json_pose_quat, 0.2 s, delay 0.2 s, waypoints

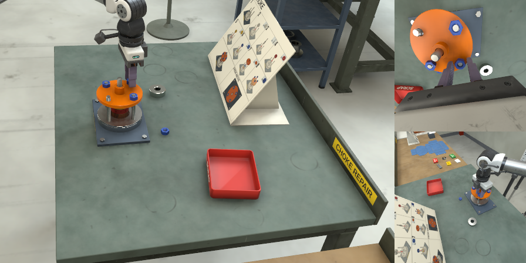R 715 -95 126, 0 -1 -100, 8 100 -1, 31. Base. Camera 327 -1217 896, 38 68 -62, 90 -42 10
{"arm": {"position": [0.715, -0.095, 0.126], "rotation": [0.001, -0.040, -0.999, 0.003], "gripper": 0.031}, "base": [0.000, 0.000, 0.000]}

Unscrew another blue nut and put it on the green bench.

{"arm": {"rotation": [-0.002, -0.495, -0.869, 0.002]}}
